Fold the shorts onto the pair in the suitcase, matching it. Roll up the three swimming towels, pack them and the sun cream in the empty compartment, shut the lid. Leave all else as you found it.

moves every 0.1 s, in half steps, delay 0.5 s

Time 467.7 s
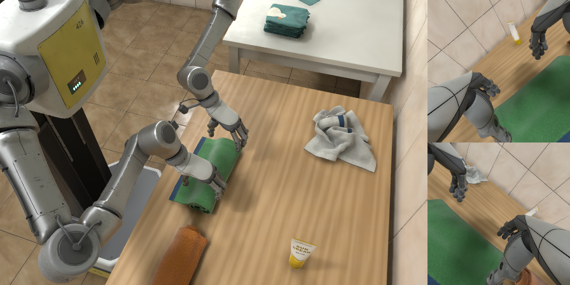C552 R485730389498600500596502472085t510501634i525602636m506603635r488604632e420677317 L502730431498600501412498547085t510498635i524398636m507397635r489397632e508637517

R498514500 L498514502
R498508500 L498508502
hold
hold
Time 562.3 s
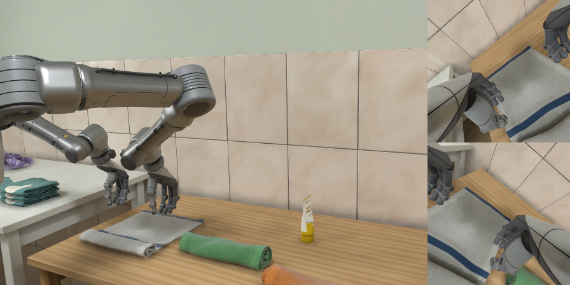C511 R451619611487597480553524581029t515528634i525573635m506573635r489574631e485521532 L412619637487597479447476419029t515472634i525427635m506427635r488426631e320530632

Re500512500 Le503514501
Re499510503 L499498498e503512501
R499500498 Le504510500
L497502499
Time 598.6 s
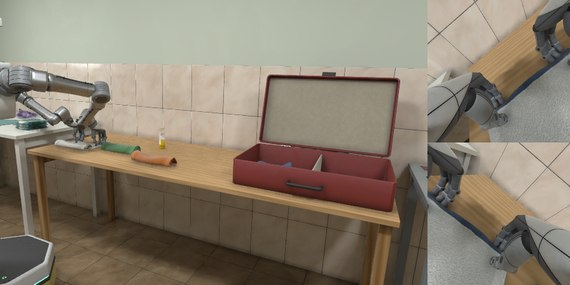C513 R303629778500600499536501593021t515530635i525567635m506567635r489569631e341535692 L262629797499600499451498413020t515469635i525434636m507433635r489432631e167543774

Ri500494500m500494500r500496500 Lt501492499i499506499m500505500r500505500
Ri500494499m500494499r500496500 Lt500497499m500506499r500505500
Ri500493499m500494500r500496500 Li500505499m500506499r500505500
Rt501511497i499495498m500497498r500494500 Lt502488496i499504498m500503498r500505500
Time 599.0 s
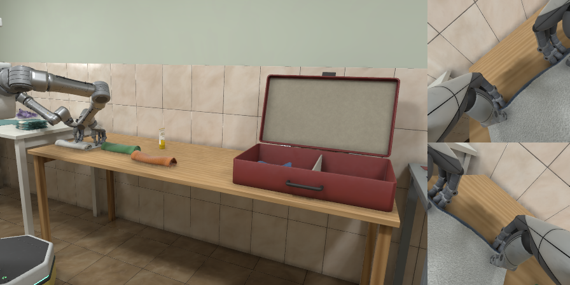C513 R303628778500600499536501593012t516533635i525562636m506561636r489564631e341535692 L262628797499600499451498413008t516464635i525441636m507439635r489439631e167543774

Rt503528490i496487494m499493495r500492500 Lt503471490i497512495m499507496
Rt505542481i494480490m499489493r500494500 Lt506457480i495519490m499511494
Rt506543478i495478488m499486492 Lt507454475i494523487m499513492
Rt506542478i495478488 Lt506455475i494524487
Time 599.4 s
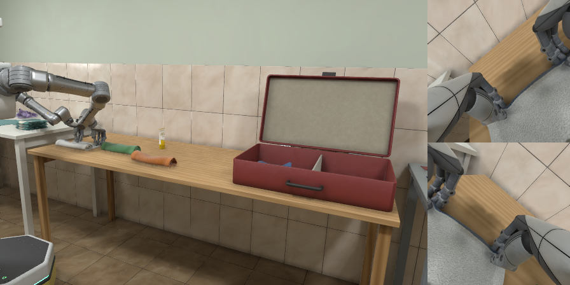C513 R303629778500600499536501593005t516534635i525556636m507555636r489560631e341535692 L262628797499600499451498413003t516463636i525445636m507443636r489444632e167543774

Rt506542478i494478488m499484492 Lt506456475i494525487
Rt505540478i494477488 Lt506456476m496513493
Rt505540478 Lt506456476
Rt505540478i493477488 Lt506456476m496514493
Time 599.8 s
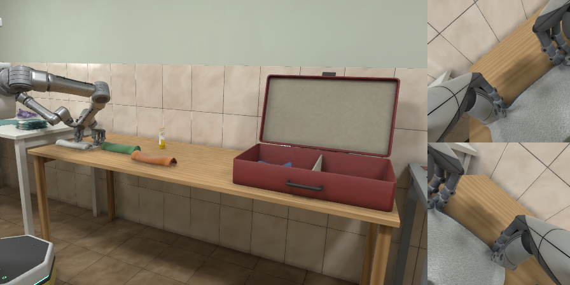C513 R302629778500600499536501593000t517538634i524553635m508556636r489552631e341535692 L262628797499600499451498413000t517460635i525445636m508444636r489449632e167543774

Rt505540478i493477488m501487493 Lt506456476i493526487
Rt505541478 Lt506456476
Rt506541478m500486493 Lt506456476
Rt506541478i492476487m498485492 Lt506455475
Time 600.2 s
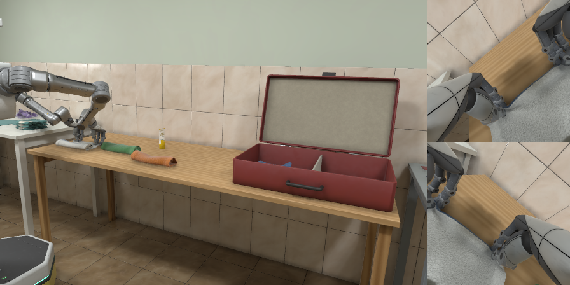C513 R303629778500600499536501593000t517541634i525553635m504553635r489550631e341535692 L262629797499600499451499413000t517459635i525445636m510444635r489449632e167543774

Rt506541478 Lt506455475m496514492
Rt506542477 Lt506455475
Rt506542477 Lt506455475
Rt506542477 L498504499t506455475m497515492
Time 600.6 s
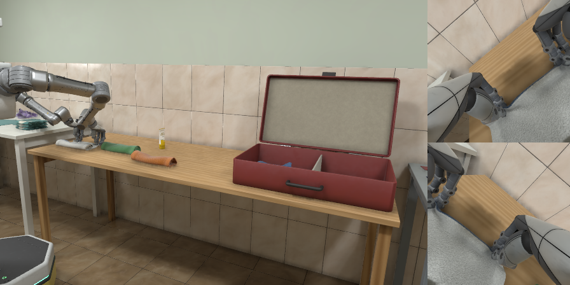C513 R302629778499600499536501593000t517541634i525552635m507554636r489551631e341535692 L262628797499600499451499413000t517459635i525445636m510444636r489449632e167543774

Rt506541477 Lt506455475
Rt506541477 Lt506455475
Rt506541477 Lt506455475
Rt506541477 Lt506455475
R501502498t506541477 L498502499t506455475
R501498496t506541477 L497496497t506455475
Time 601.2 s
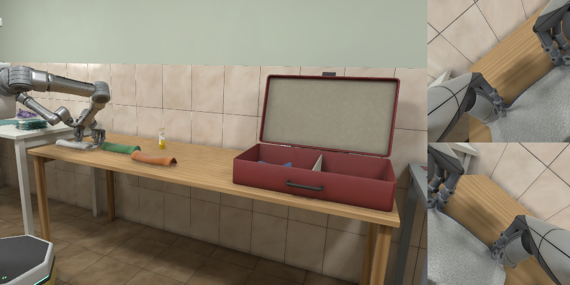C513 R302629778499600499536501593000t517541634i526552635m508554636r489551631e341535692 L262628797499600499451499413000t517459635i525445636m504445635r489449632e167543774

R500490494t506541477 L497490497t506455475e503488503
R498478490t506541477 L496478493t506455475
R495468487t506541477 L495466489t506455475
R491460482t506541477 L491460482t506456475
R490456478t506541477e509470496 L488456478502500500500t506456475
R487458474502500500500t506541477e512470491 L487456474t506456475
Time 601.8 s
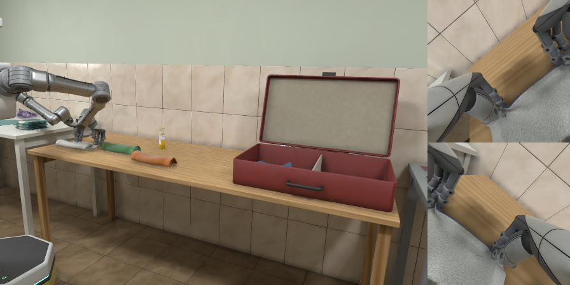C513 R303628778499600499536501593000t517541634i526552635m508554636r489551631e341535692 L262628797499600499451499413000t517459635i525445636m502447635r489450631e166543774

R486460470t506541477 L486462470t506456475
R485464467502500500500t506541477 L483466467502500500500t506456475
R483470465t506541477 L483470465t506456475
R482474461501500498500t506541477 L482472461502500500500t506456475e486488502
